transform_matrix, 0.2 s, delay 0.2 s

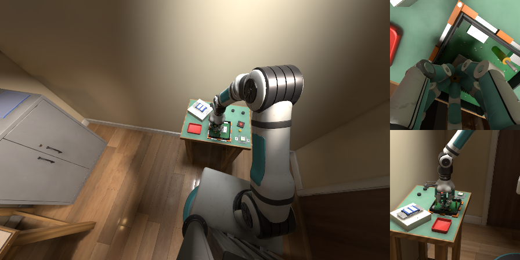R 525 227 51, 0 0 -100, -26 -97 0, 12, tips 0 -14 146, 13 -4 146, 8 11 146, -9 11 146, -13 -5 146. Camera 7 209 834, 48 16 -86, 31 -95 0
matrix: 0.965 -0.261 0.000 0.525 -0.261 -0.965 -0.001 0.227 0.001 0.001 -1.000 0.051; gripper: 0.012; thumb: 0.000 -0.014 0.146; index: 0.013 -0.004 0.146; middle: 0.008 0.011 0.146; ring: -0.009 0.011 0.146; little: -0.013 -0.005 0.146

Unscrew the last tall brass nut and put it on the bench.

matrix: 0.823 0.568 -0.004 0.525 0.568 -0.823 0.005 0.227 -0.001 -0.006 -1.000 0.052; gripper: 0.001; thumb: 0.000 -0.001 0.139; index: -0.003 -0.001 0.137; middle: -0.002 -0.002 0.136; ring: 0.002 -0.001 0.136; little: 0.004 0.001 0.136
